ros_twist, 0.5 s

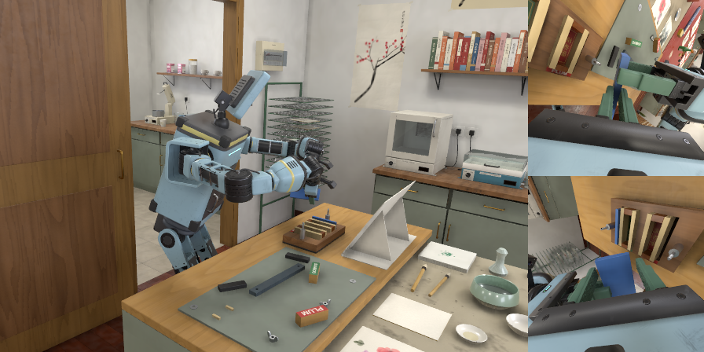R 525 -88 229, -1 71 -70, 0 -70 -71, 68. L 489 -63 247, -1 -71 -71, 0 -71 71, 11. Base. Camera 717 -1746 742, -23 94 -26, 97 25 4

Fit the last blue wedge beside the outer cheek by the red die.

right_twist: {linear: {x: 0.000, y: -0.023, z: 0.024}, angular: {x: 0.00, y: 0.00, z: 0.00}}
right_gripper: {position: 0.068}
left_twist: {linear: {x: 0.000, y: 0.000, z: 0.000}, angular: {x: 0.00, y: 0.00, z: 0.00}}
left_gripper: {position: 0.007}
cmd_vel: {linear: {x: 0.000, y: 0.000}, angular: {z: 0.000}}
